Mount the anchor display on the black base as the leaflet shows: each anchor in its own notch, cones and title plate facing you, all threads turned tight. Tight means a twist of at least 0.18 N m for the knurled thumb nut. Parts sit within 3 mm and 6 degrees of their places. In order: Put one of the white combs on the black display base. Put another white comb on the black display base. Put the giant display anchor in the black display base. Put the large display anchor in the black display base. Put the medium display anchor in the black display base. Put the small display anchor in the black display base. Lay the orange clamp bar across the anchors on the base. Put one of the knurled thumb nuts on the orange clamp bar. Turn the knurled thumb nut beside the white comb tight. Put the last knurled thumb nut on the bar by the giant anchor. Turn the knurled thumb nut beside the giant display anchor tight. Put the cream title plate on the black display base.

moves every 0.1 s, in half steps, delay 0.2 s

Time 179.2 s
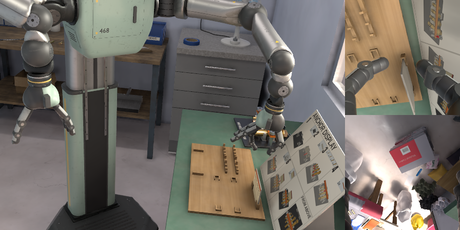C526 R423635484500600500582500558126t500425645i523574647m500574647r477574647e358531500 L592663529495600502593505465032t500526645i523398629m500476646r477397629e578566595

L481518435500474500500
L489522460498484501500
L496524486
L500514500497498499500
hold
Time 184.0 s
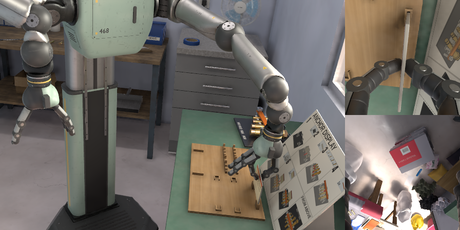C526 R423635484500600500582500558126t500425645i523574647m500574647r477574647e358531500 L587674508493600501599507493000t500510644i523407638m500494646r477404634e557577569

L520474583501506502500i500502501r500507504
L526476596500508500500r500507504e567470593
L527478602498508501500r500507504e560468599
L524482606499506503500i500503501r500507504e549472597
L525484603501508502500i500504502
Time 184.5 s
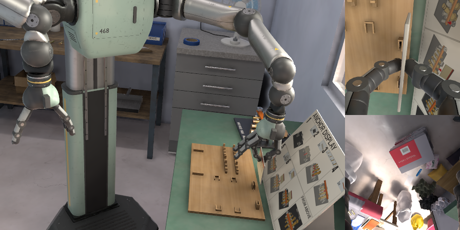C526 R423635484500600500582500558126t500425645i523574647m500574647r477574647e358531500 L591666524493600501599507488000t500510644i523412640m500494646r477414641e575568590

L524482602501508502500i500505503r500504501
L527482602501508502500i500505503
L530484603500508500500
L530484600500506500500
L534486598
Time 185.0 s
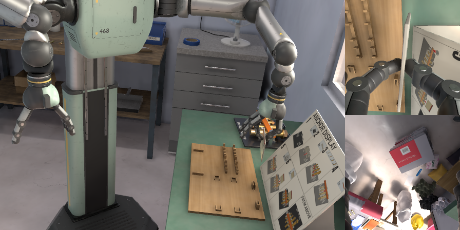C526 R423635484500600500582500558126t500425645i523574647m500574647r477574647e358531500 L599661553493600501598508481000t500510644i523417643m500494646r477423645e586562618

L542488596
L549490592501496502500
L554494589501492502500
L559500586502488499500
L565502585502486499500e495496531
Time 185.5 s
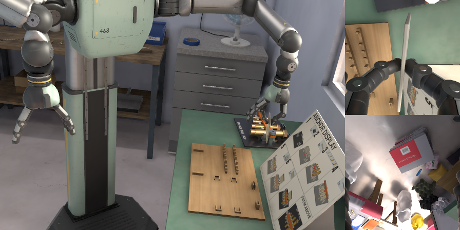C526 R423635484500600500582500558126t500425645i523574647m500574647r477574647e358531500 L610658580492600501598508479000t500510644i523419644m500494646r477423645e587561642

L567504579500484500500e497498523
L567504577499484498500
L568508581501484497500
L565514580502484499500
L560520581500488500500
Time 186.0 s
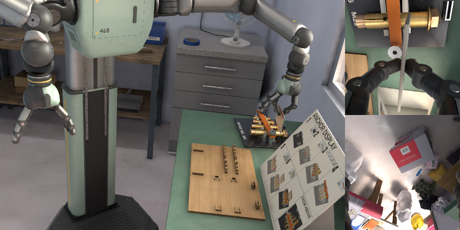C526 R423635484500600500582500558126t500425645i523574647m500574647r477574647e358531500 L628659602492600500599508493000t500510644i523419644m500494646r477423645e585562652

L550528575499492498500
L535538565
L521540548
L510532525502500499500
L502520508
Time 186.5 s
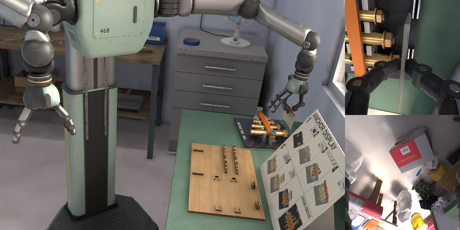C526 R423635484500600500582500558126t500425645i523574647m500574647r477574647e358531500 L643668625492600499600508502000t500510644i523419644m500494646r477423645e585568651

hold
L496498500
hold
hold
hold
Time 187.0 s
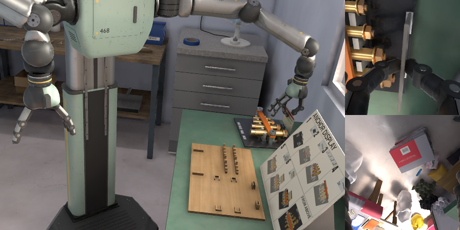C526 R423635484500600500582500558126t500425645i523574647m500574647r477574647e358531500 L644672626492600500600508503000t500510644i523419644m500494646r477423645e586569649

hold
L498496497
L497496495
hold
L497498499
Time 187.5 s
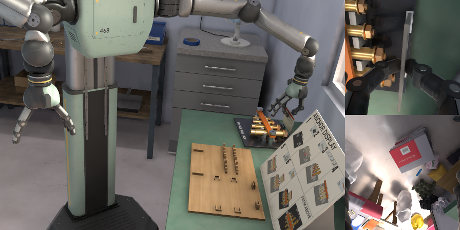C526 R423635484500600500582500558126t500425645i523574647m500574647r477574647e358531500 L644672626492600500600508503000t500510644i523419644m500494646r477423645e586569649

hold
hold
L498502501
L499506498
L499504498
L497502499
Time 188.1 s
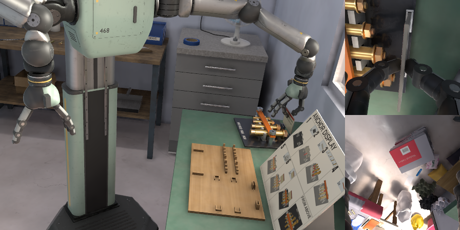C526 R423635484500600500582500558126t500425645i523574647m500574647r477574647e358531500 L645673626492600500600508503000t500510644i523419644m500494646r477423645e586569649

L497500502
hold
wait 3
L496498500
L496500500
L498502501
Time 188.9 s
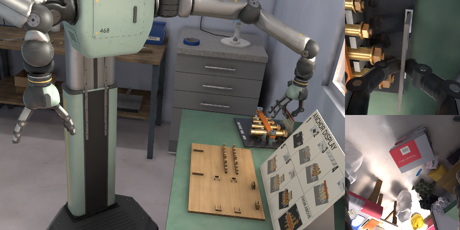C526 R423635484500600500582500558126t500425645i523574647m500574647r477574647e358531500 L645673626492600500600508503000t500510644i523419644m500494646r477423645e586570648

L498504501
L497506499
L497508499
L498508501
L497508502
